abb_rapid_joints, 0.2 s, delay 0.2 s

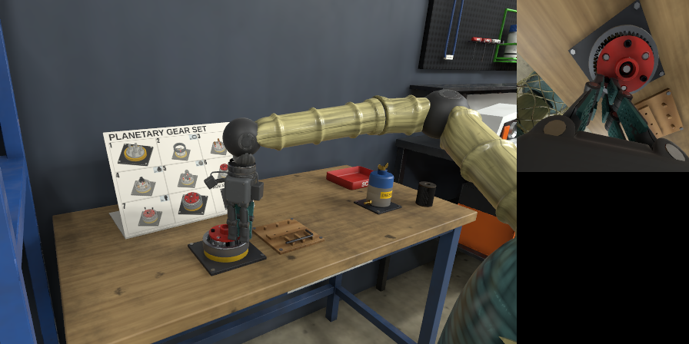R joints 116 32 73 105 -69 -82 -149, 694 -36 78, 1 1 -100, 61 -80 0, 9. Torso joints 469. Base. Camera 66 376 473, 77 -56 -31, -58 -81 3
MoveAbsJ [116.4,32.1,73.0,105.4,-69.3,-81.8,-148.7], vmax, fine, tool0;
g_MoveTo 9.1;
Set_torso [469.4];
Set_base [0.0,0.0,0.0];

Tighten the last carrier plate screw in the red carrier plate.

MoveAbsJ [120.5,29.2,68.1,105.1,-66.0,-78.2,-103.4], vmax, fine, tool0;
g_MoveTo 0.0;
Set_torso [468.5];
Set_base [0.1,0.0,0.0];
